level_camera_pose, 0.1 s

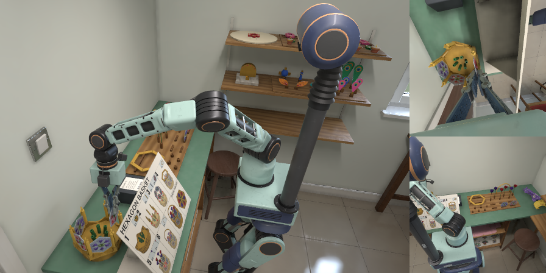R -285 751 643, 0 99 -14, 100 -1 -7, 4. Base. Camera 970, 3 55 83, 100 -6 0
R429688411500599486600499493004 B500500500

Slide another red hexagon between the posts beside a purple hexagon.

R429693411500599486600499493000
